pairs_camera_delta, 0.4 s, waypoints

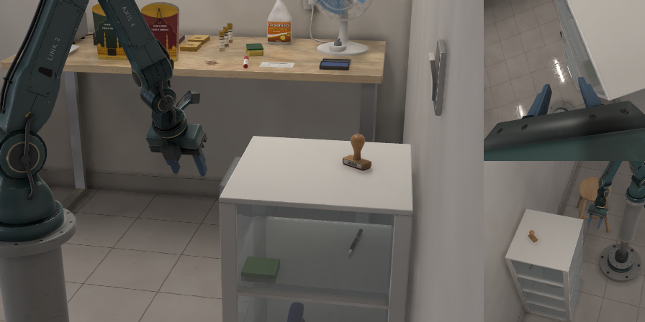R -112 15 1622, 22 63 74, 94 7 -34, 52. Camera 849, -1 -93 -36

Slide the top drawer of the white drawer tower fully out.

position x=+28 y=+26 z=+22 rotation rx=+3.6 ry=-3.9 rz=-5.9
